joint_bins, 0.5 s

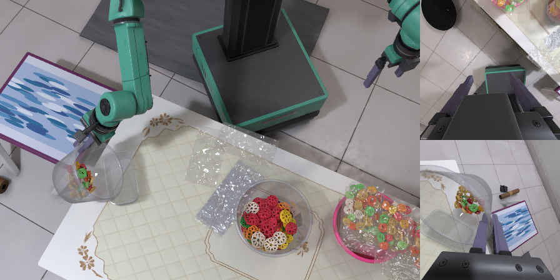R joints -31 56 8 82 21 -64 -107, 251 -667 185, -7 -59 -81, -91 -30 29, 10. L joints 61 52 -77 128 70 -93 74, 389 127 308, 0 0 -100, 0 -100 0, 80. Torso joints 592. Camera 753 -494 1282, -34 14 -93, 35 94 1

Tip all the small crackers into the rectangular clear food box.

134 119 99 114 59 134 169 24 128 128 128 128 128 128 128 255 128
